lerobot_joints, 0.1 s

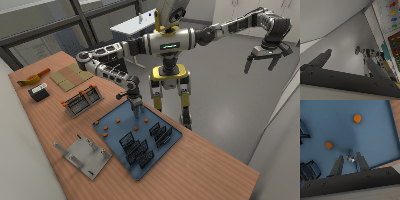R joints 103 60 -122 131 -107 77 132, 337 -256 891, 9 -15 -98, -86 -51 0, 40. L joints 39 102 -24 116 106 -99 21, 300 431 1069, 0 0 -100, 0 -100 0, 110. Torso joints 417. Base. Camera 923 -84 1551, -71 -8 -70, 2 99 -13
{"right_j1.pos": 103.1, "right_j2.pos": 60.4, "right_j3.pos": -122.1, "right_j4.pos": 131.1, "right_j5.pos": -106.9, "right_j6.pos": 76.8, "right_j7.pos": 131.9, "right_grip.pos": 37, "left_j1.pos": 39.1, "left_j2.pos": 102.3, "left_j3.pos": -24.2, "left_j4.pos": 116.4, "left_j5.pos": 105.6, "left_j6.pos": -99.4, "left_j7.pos": 21.3, "left_grip.pos": 100, "t1.pos": 417.1, "forward.pos": 0.0, "left.pos": 0.0, "turn_left.pos": 0.0}

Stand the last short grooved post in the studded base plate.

{"right_j1.pos": 101.5, "right_j2.pos": 60.0, "right_j3.pos": -122.6, "right_j4.pos": 130.7, "right_j5.pos": -108.8, "right_j6.pos": 75.8, "right_j7.pos": 132.6, "right_grip.pos": 37, "left_j1.pos": 39.2, "left_j2.pos": 102.4, "left_j3.pos": -24.3, "left_j4.pos": 116.4, "left_j5.pos": 105.6, "left_j6.pos": -99.4, "left_j7.pos": 21.2, "left_grip.pos": 100, "t1.pos": 416.8, "forward.pos": -0.1, "left.pos": 0.1, "turn_left.pos": 0.0}
